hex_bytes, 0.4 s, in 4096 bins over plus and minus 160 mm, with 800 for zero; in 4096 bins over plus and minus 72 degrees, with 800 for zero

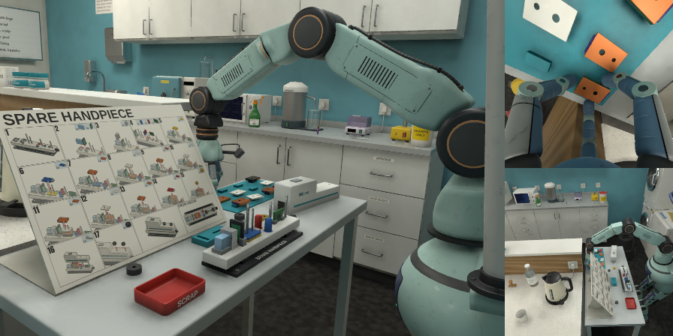R -116 309 1067, 0 100 0, -56 0 -83, 42, tips 0 -29 146, 25 14 146, -25 14 147. Base. Camera 327, 1 22 98, 100 -4 0

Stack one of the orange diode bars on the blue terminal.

800800800800800800E0180082E7F57CB7E48018407DE7EA800800800
